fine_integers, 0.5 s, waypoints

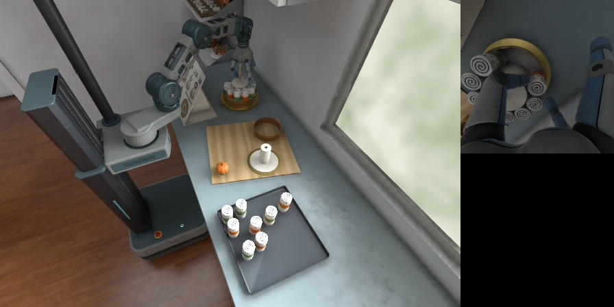R 674 258 951, 1 0 -100, 100 -5 1, 48, tips 0 -33 157, 119 0 142, 0 34 158, -119 0 142. Base. Camera 177 -813 1683, 22 59 -78, 93 -37 -2
67408,25836,95079,22715,21573,101,4823,0,-3335,15734,11853,0,14244,0,3388,15781,-11900,0,14231,0,0,0

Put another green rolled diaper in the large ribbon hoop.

63226,20131,99322,23309,20970,21,5389,0,-3580,15731,12365,0,13844,0,3670,15778,-12357,0,13809,10,0,4
